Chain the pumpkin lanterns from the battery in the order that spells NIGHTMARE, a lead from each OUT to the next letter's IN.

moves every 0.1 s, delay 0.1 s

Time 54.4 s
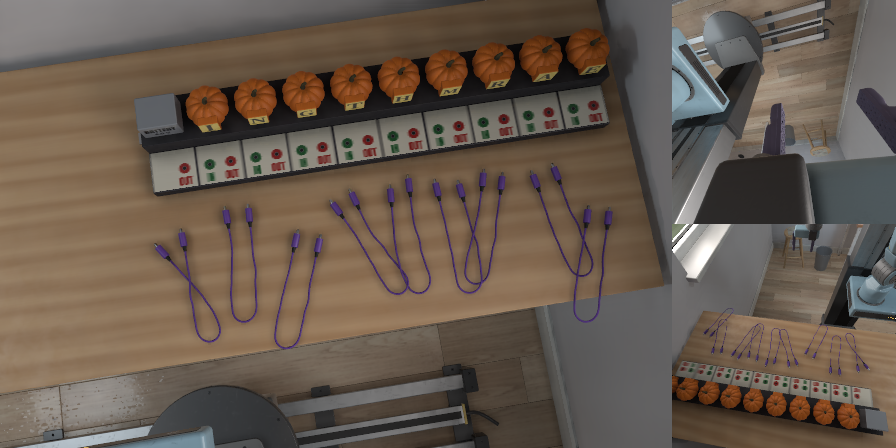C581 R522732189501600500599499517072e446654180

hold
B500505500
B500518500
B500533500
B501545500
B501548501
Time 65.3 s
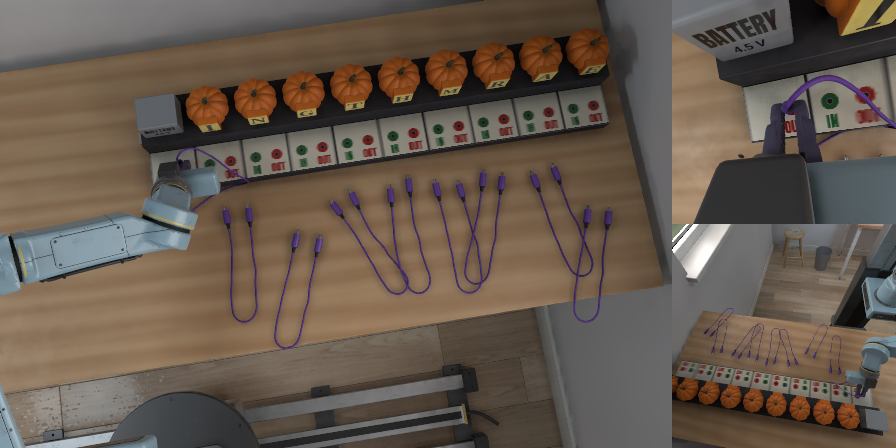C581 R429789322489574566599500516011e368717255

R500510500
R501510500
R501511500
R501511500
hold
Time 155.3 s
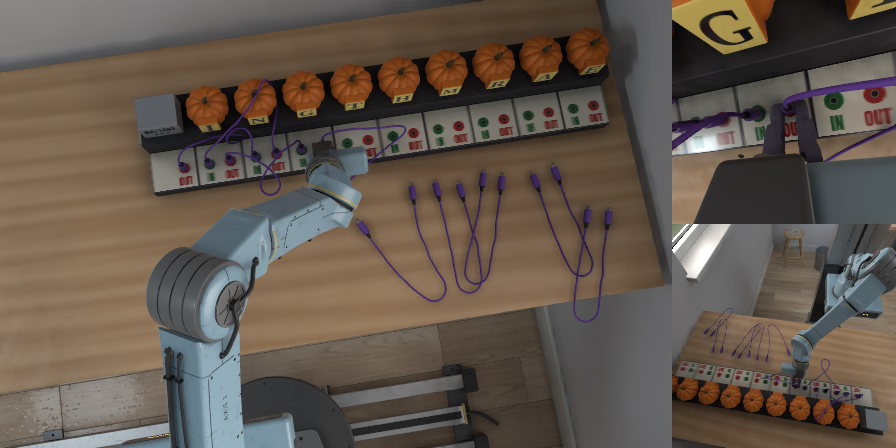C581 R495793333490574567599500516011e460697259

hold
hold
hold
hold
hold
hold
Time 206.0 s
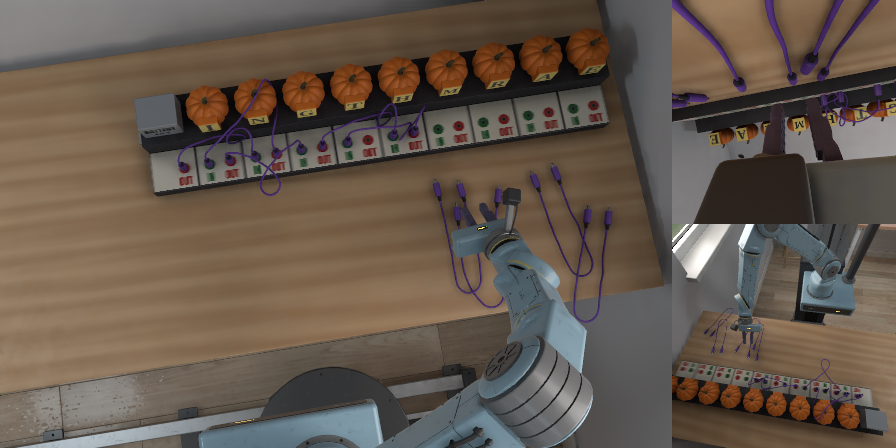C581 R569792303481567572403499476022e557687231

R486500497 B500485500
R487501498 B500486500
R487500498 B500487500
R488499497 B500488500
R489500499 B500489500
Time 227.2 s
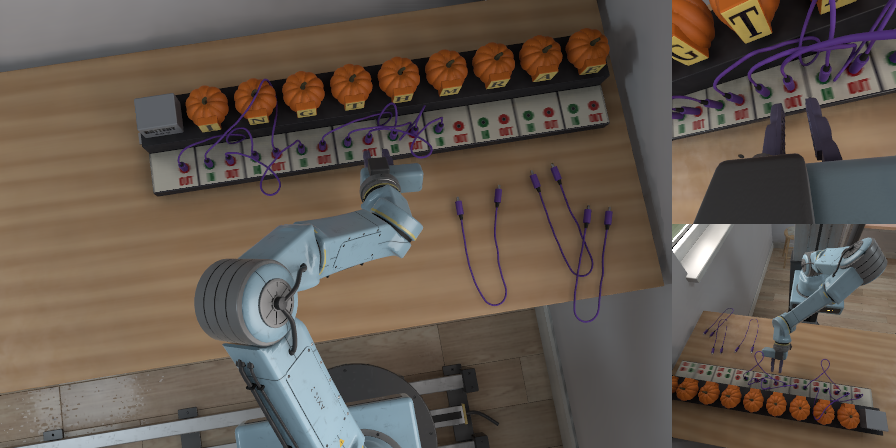C581 R518783326488563577599508509022e476692255

R517493489491525525500e529477491
R522496490490530527500
R526497490490533528500
R527497491491533527500
R529497491493535527500
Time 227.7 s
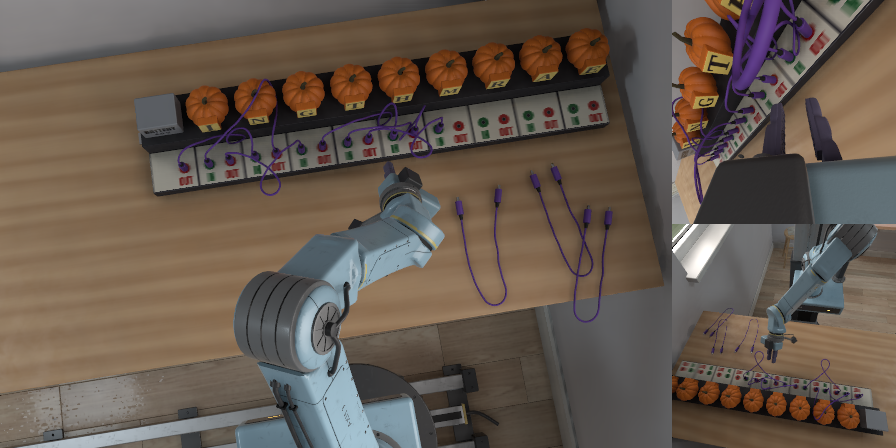C581 R528779319493571571578548460022e490680251

R531498490494537526500
R532498490495539527500
R534498490498540527500
R537498489500542528500
R536498488502542528500e530493494
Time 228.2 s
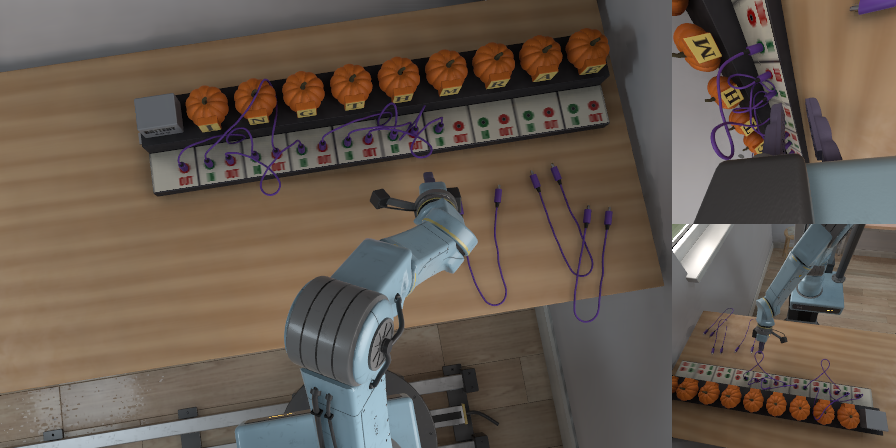C581 R545777313504576565503565424022e504675248

R537498487505542529500
R538498486507541530500
R538499486509540531500
R538501485510538532500
R534507485510534531500
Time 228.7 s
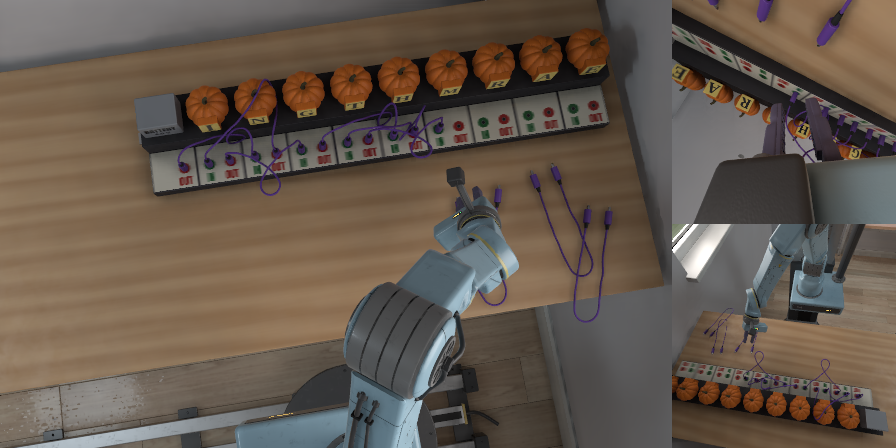C581 R565776306513574566421548462022e520672246

R529514487510529528500
R522519490509522522500
R516522493507516516500
R510524496504510511500
R504521498502505506500
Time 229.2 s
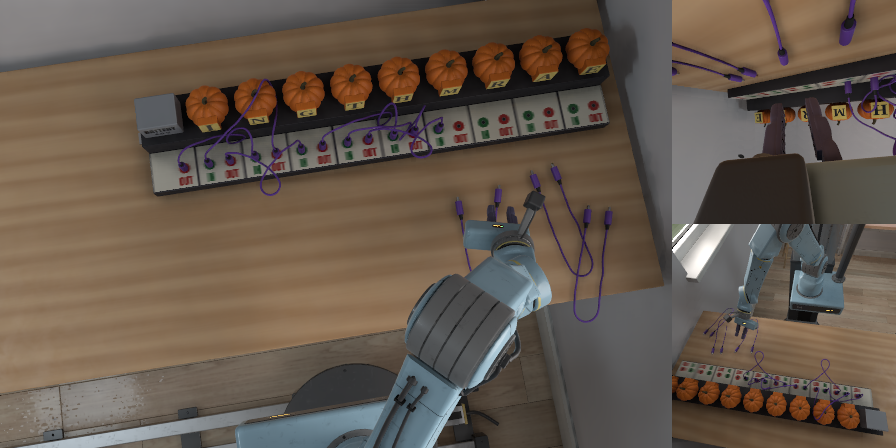C581 R580784300513568572401506512022e536678249

R501515499501502503500
R500508499
R501503500
hold
R500500500
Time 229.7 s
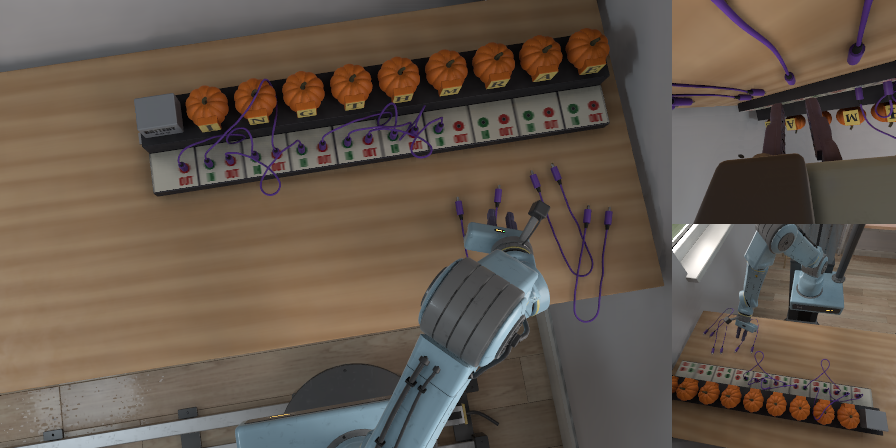C581 R581791300513567573401500517022e540684253

hold
R500500501
R500502502500499500500
R501504505500498500500
R502507510501498500500
R502510513501498500500
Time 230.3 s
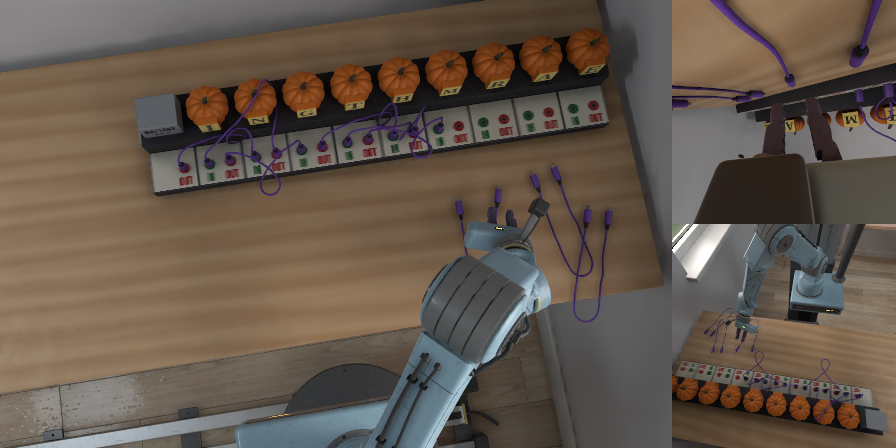C581 R581792301511567573401500515022e540685254

R502513515500498500500
R502513515
R501513514500499500500
R501511512
R501507508
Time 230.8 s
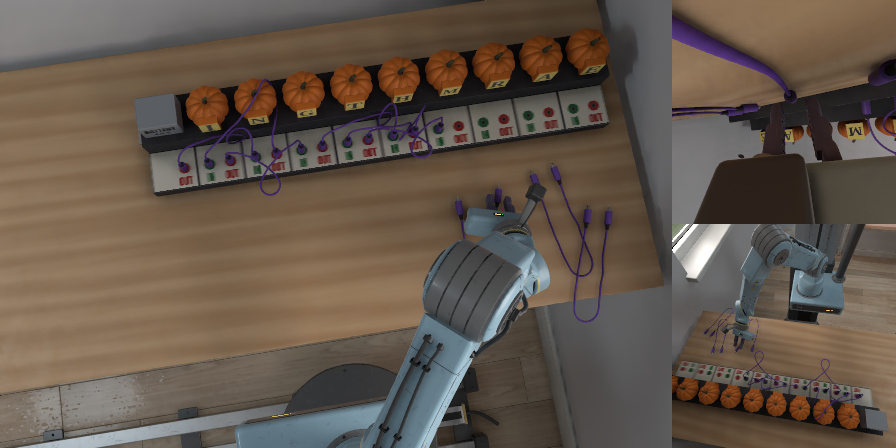C581 R582799309509567574401500513022e542692260

R501504504
R501504501
R501503500
R500501500
hold
hold
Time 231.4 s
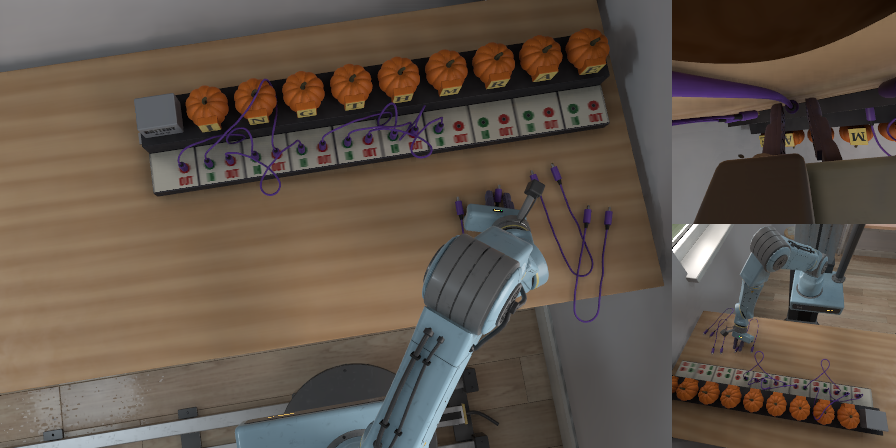C581 R583801311509567574401500513022e542695262

R500501500500500500478
hold
hold
hold
hold
hold
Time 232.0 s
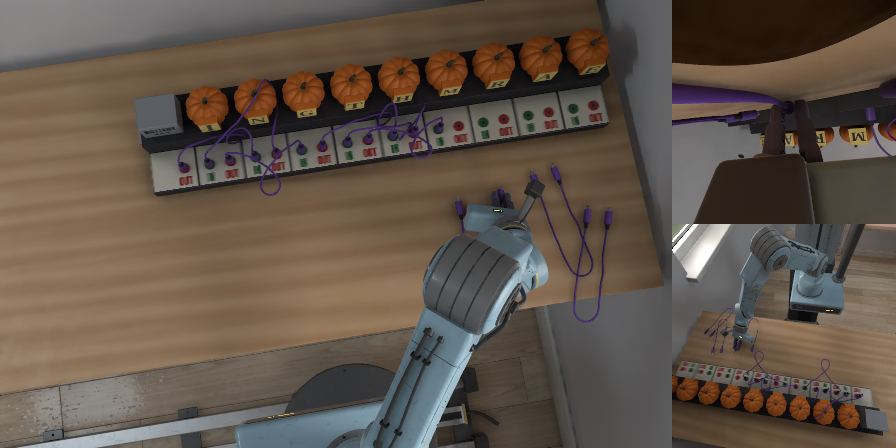C581 R583801311509567574401500513011e542695262

hold
hold
R500498500
R500493500
R500484500
R500476500
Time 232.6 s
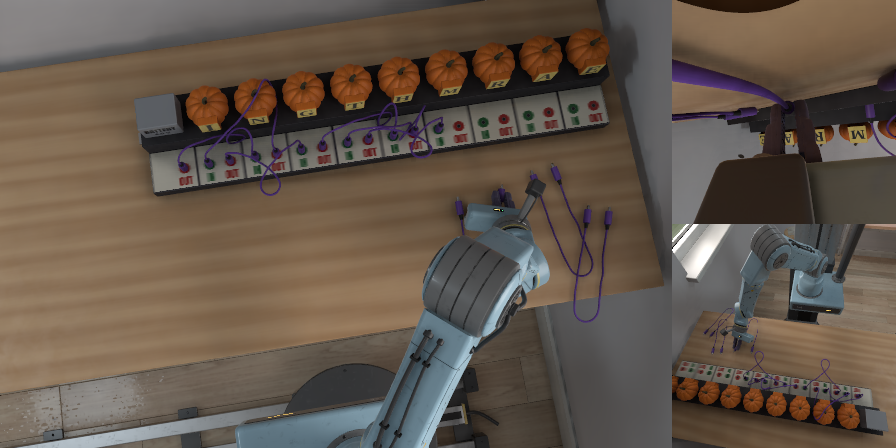C581 R583799311509567574401500513011e542693261

R500471500500498498500
R499470500500495495500
R497471502500490490500e494479483
R495472504500485485500
R493479506500479479500
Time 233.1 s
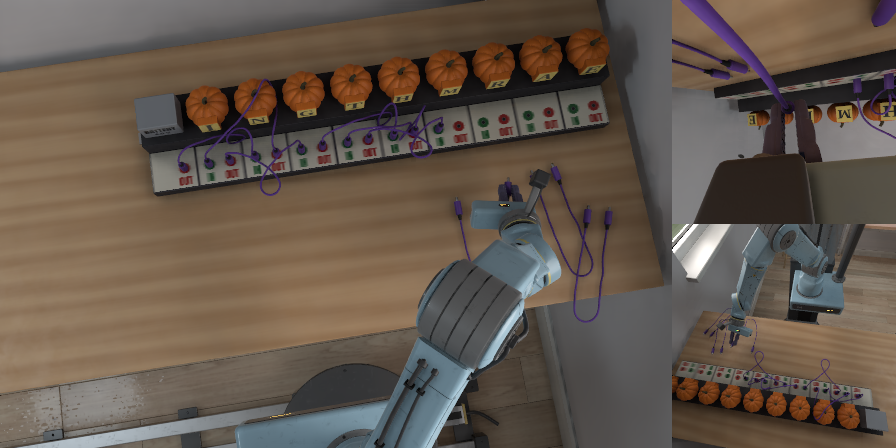C581 R582784311509566575401511502011e539683253

R490486508501473473500
R488493510501469469500
R485497510501466465500
R485499510501464463500
R485500509501463463500
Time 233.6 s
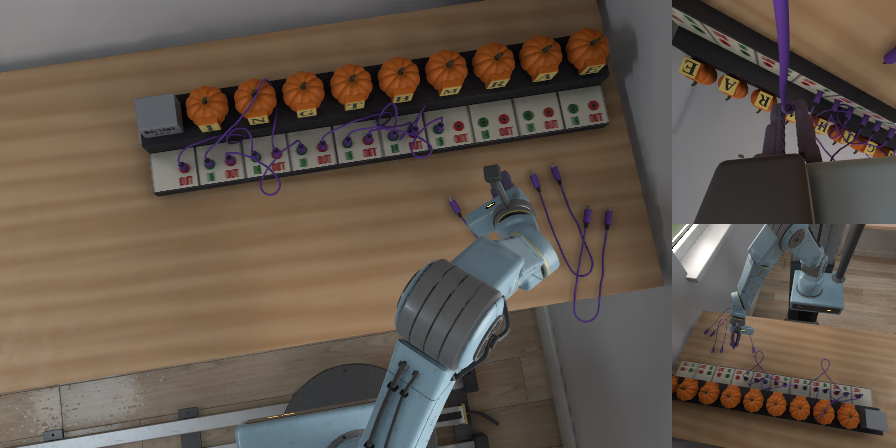C581 R575778316502562579434560454011e533680253

R485500509501463463500
R486500508501464463500
R486501508500463463500
R487502508500463462500
R488502508501464463500
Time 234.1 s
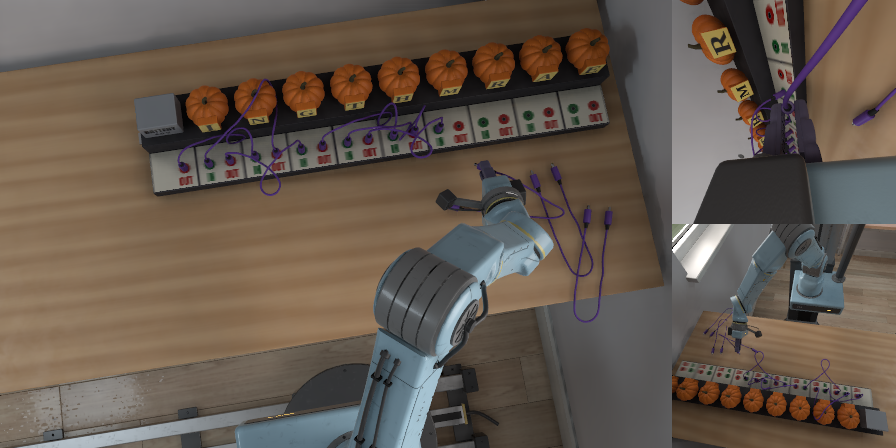C581 R568778320491564576527575440011e527683256

R489501507501464464500
R492501506501464464500
R492501506501464464500
R495502506501469468500
R496502508501472472500
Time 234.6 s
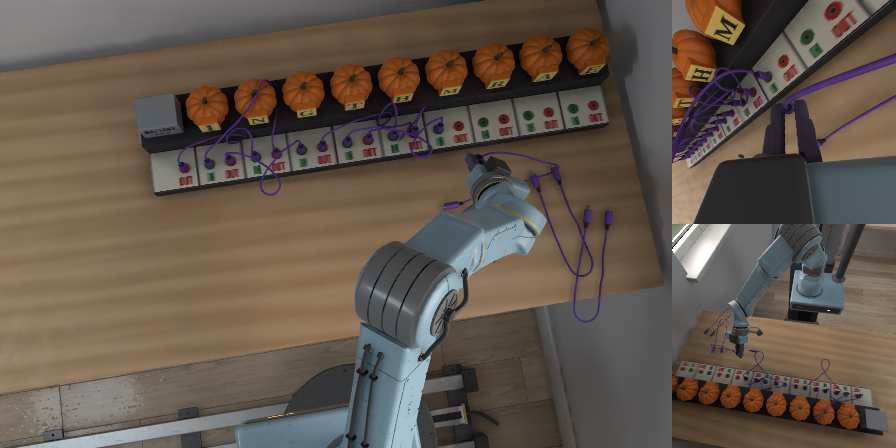C581 R563779324487571570593532484011e521684258

R497505514500479478500
R497507521500485484500
R496508525500491490500
R496508526500495495500
R496507526
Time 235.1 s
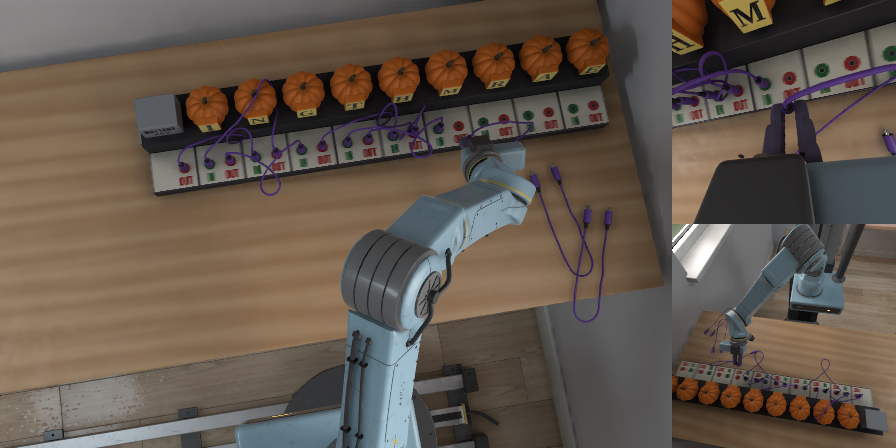C581 R561782334490574566599501514011e518689263

R496507524
R497505517
R498503510
R500501504
hold
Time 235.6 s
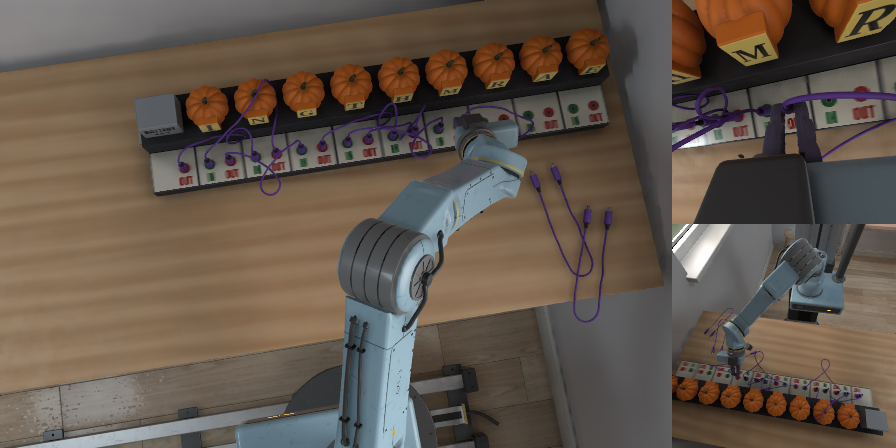C581 R559785343490574566599500515011e517696267

hold
hold
R500501500
R501502500
R501505500
R502508501
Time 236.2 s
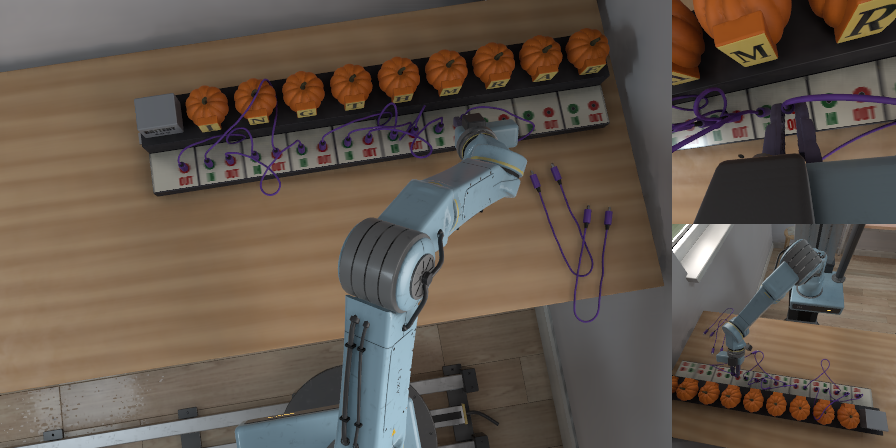C581 R559785343490574566599500515011e517696268

R501510500500499499500
R501511500
R500511500500500500500
R500511500
R500510500
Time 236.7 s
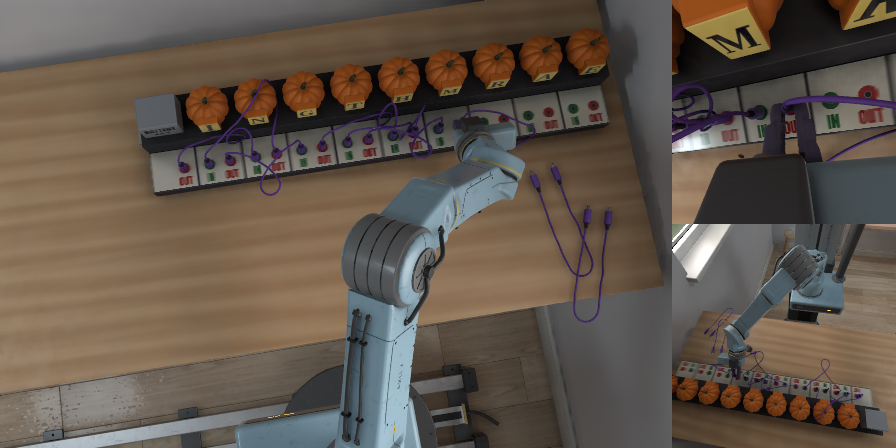C581 R560791343489575566599500516011e518700270

R500511500500500500500
R500511500
hold
R500505500
R500502500
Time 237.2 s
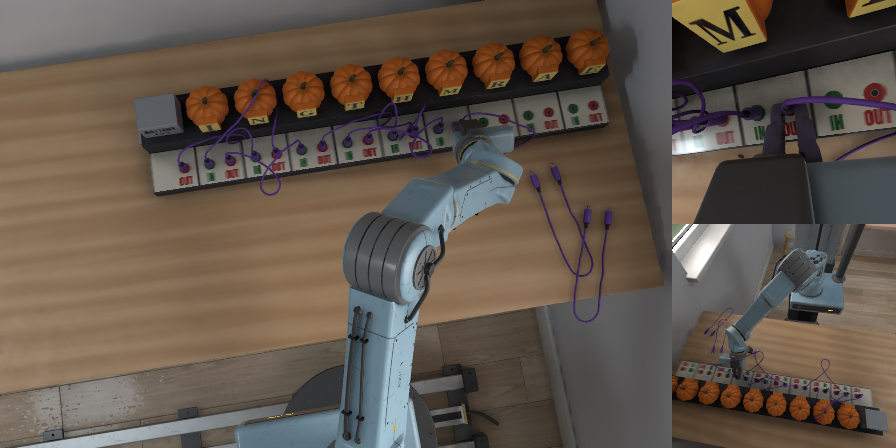C581 R560793343489573567599500516011e518701271

hold
hold
R500501500500500500514
R500500500501499500511
R499499500
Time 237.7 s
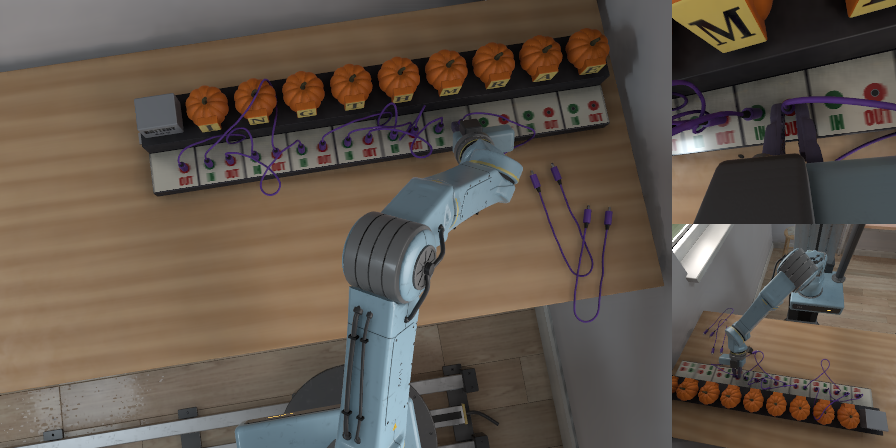C581 R560793343489574567599500516014e518701271

hold
R499497498
R499494495
R500488491
R502482486499501501500
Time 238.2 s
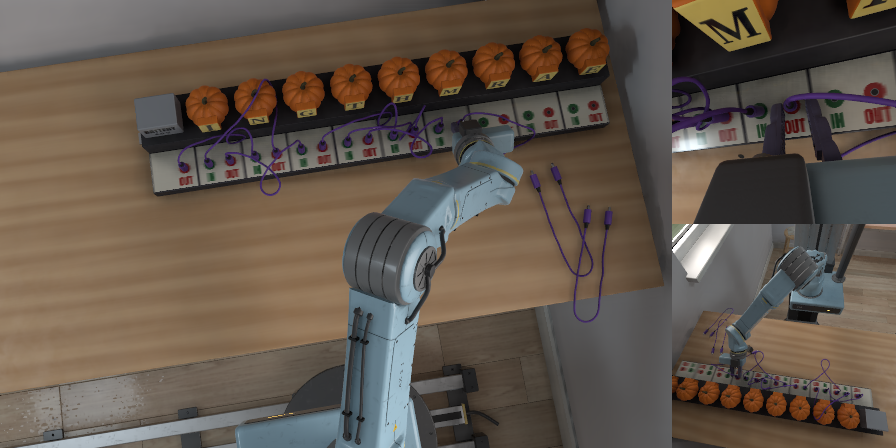C581 R559792342489573567599500517022e518699270

R502478483495503506500
R501478484490506512500
R500481485484509517500e500491493
R498483486479510521500e500499499
R495485487476510522508e505504502
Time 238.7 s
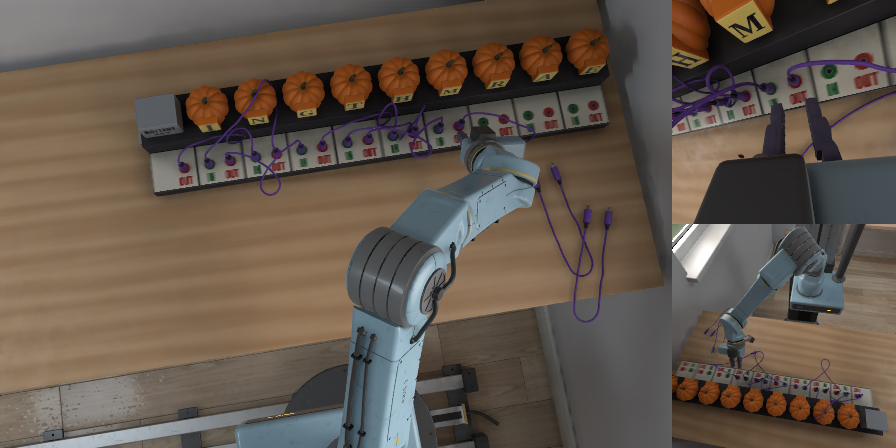C581 R560781334482579558598517507022e519691264

R496489489472511522500e510512508
R494492491467510521514e514521514
R493497494465510517500
R494499495464510511500
R493501496463509507508
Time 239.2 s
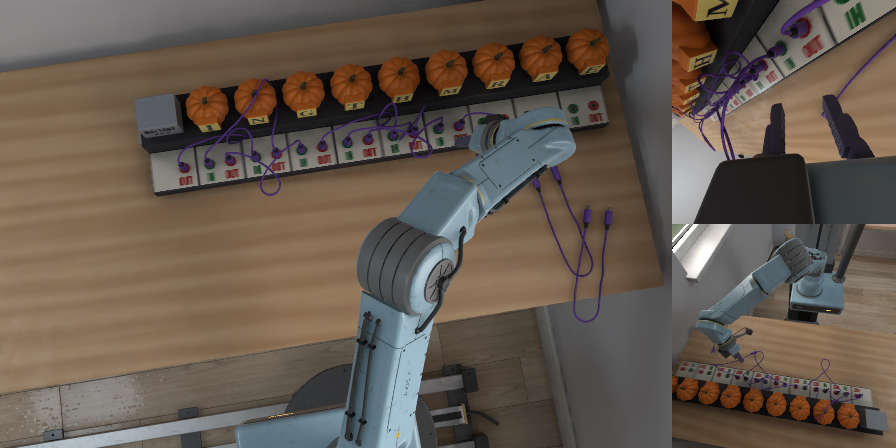C581 R557775329458589518584546470039e524698268

R494505497464510503500
R494509498465511499500
R494511499468510497508
R495514499473510497500
R497515499480509497507
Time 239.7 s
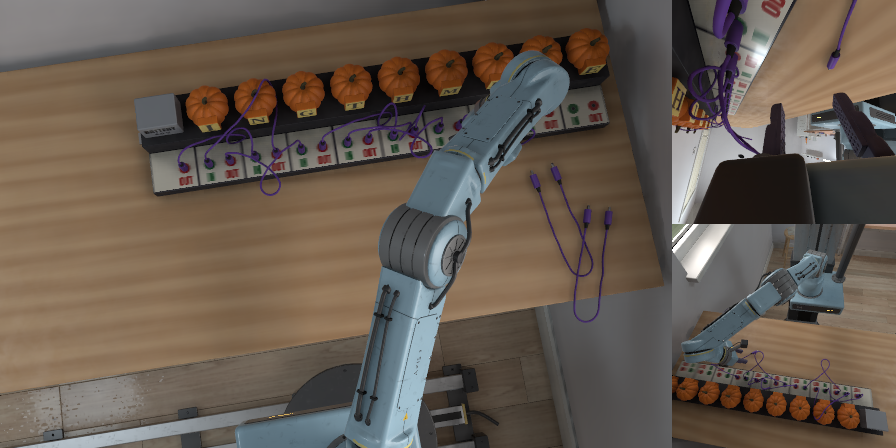C581 R553778327454584470572516433053e532717277

R498512500489505498500
R499508500496501500500
hold
hold
hold
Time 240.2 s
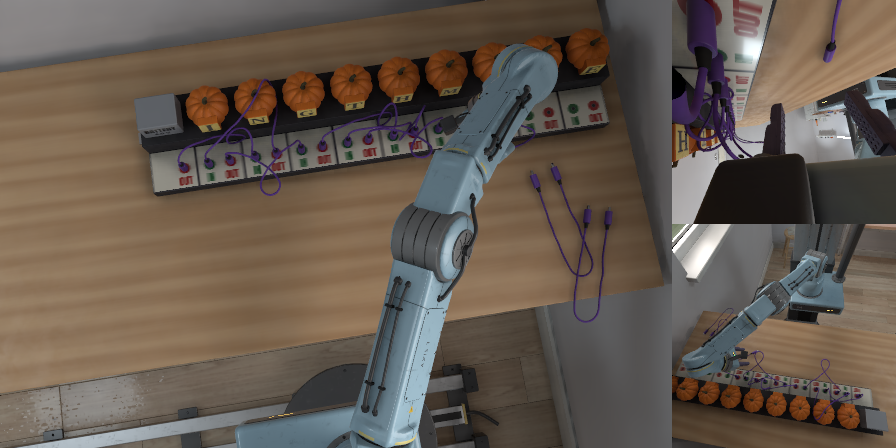C581 R553783327453578459567500425060e536727279

R501503493499500501487
R502506485498499502474
R503510476497499503500e491491500
R503515469496498505472e490493500
R503519467495498505500
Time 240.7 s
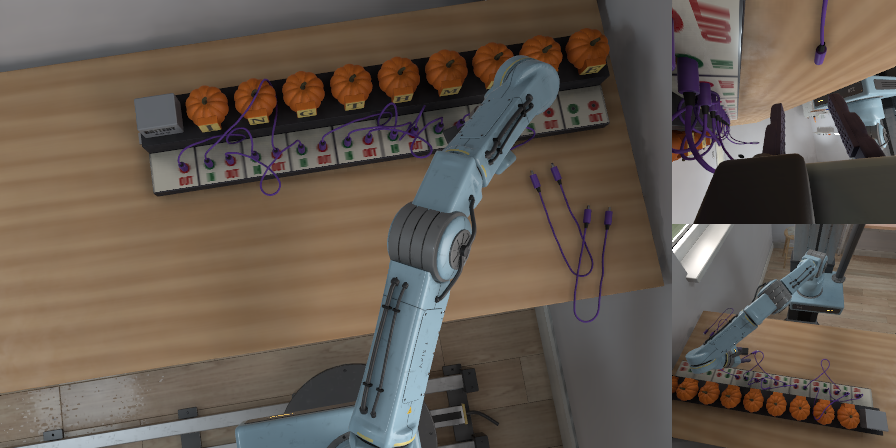C581 R553786321451576456567500426037e534725279

R504522471496498504500
R502523482497499502500
R501522492
R500517499
R500512500500500500500
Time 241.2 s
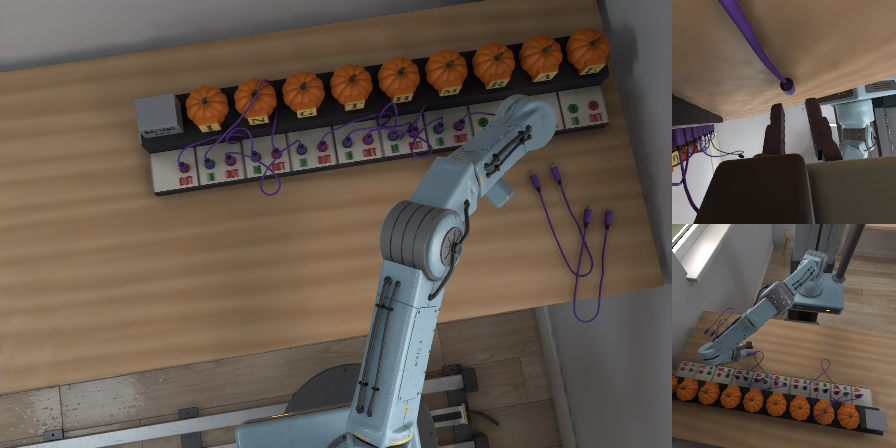C581 R555797309448570451569500427022e532726280

R500508500
R501505500
R501503500
R500503500
hold
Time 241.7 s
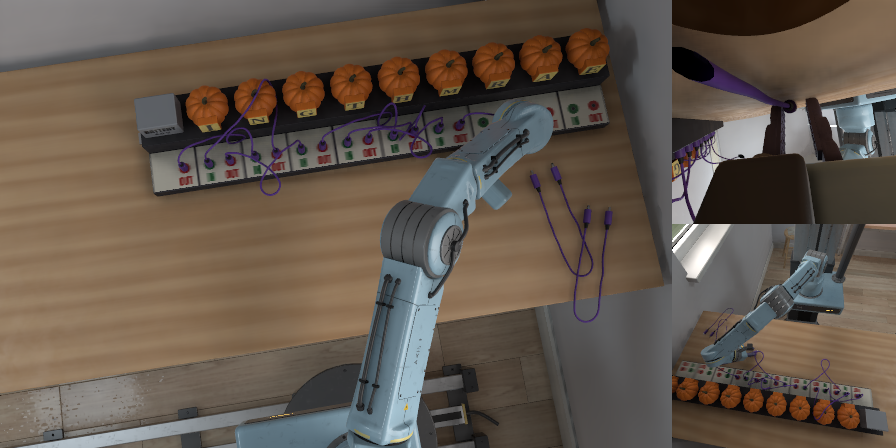C581 R555801309448570451569500427022e532729280

hold
R500502500500500500477
hold
hold
hold
hold
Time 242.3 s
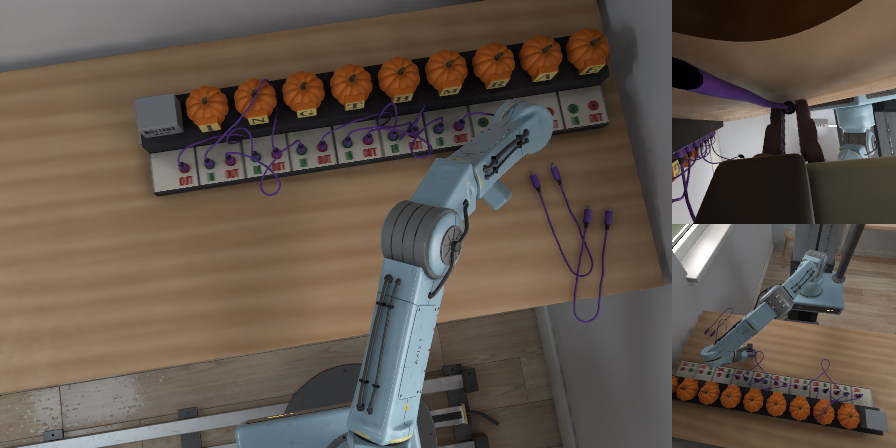C581 R555801309448570451569500427012e532729280

hold
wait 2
R500499500
R500495500
R499485500
R500476500501499500500
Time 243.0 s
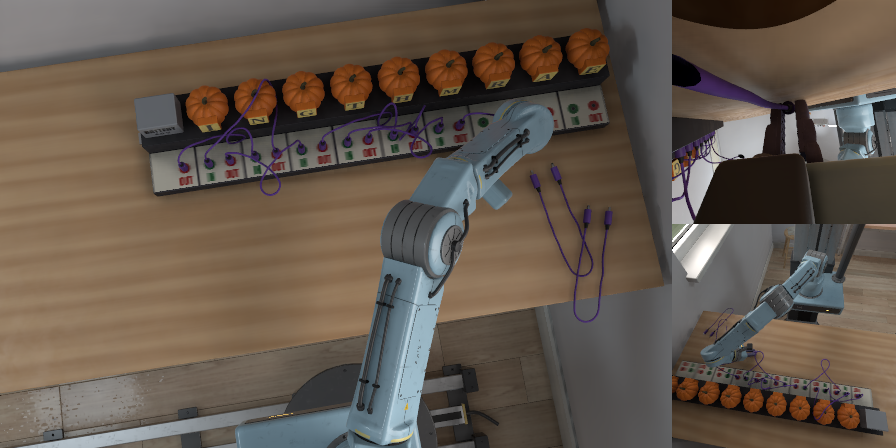C581 R555801309448570451569500427011e532729280

R501471501505497499500
R503470503509495497500e488473493
R510470511517491494500e484471491
R519472520526488491500e486470490
R529479528532485489500
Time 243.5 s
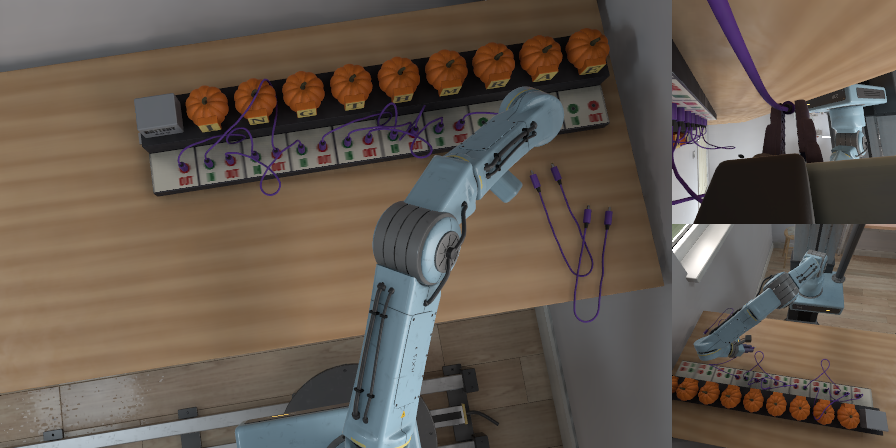C581 R557786311455579458575507434011e528716277

R535488535535483488500
R538495540537482487500
R540498541538483487500
R541500542539483487500e513491493
R540501541538483487500
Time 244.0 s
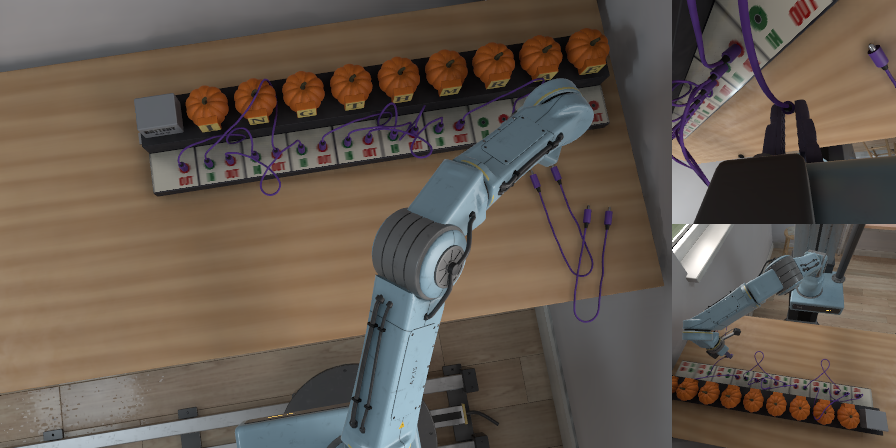C581 R575779330480598506593521471011e529706272

R535501536536484487500
R530501530534485489500
R521504521528488491500
R512508512521491493500
R504510505513495496500
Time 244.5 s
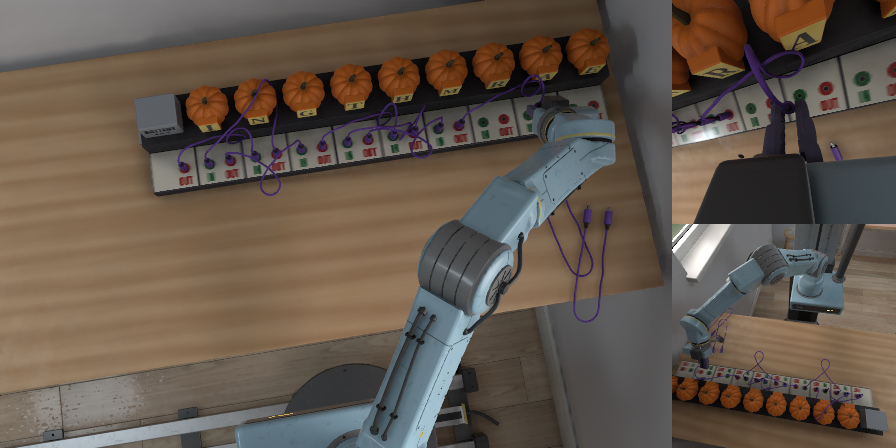C581 R592780347490580560599506510011e544703267

R501512501507497498500
R500511500e502505502
R500507500
R500504500
hold
